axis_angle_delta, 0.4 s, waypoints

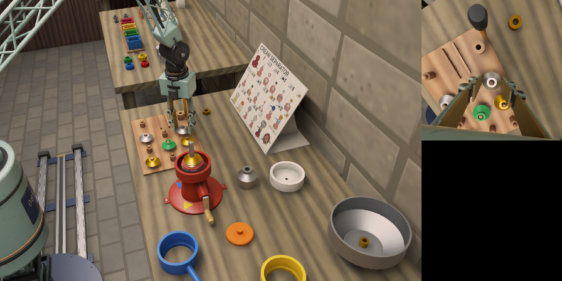R 699 293 34, 0 0 -100, 82 -58 0, 56. Camera 487 -977 974, 20 76 -62, 96 -28 -4

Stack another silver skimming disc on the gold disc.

position: 0.0 0.0 1.1; gripper: 5.2
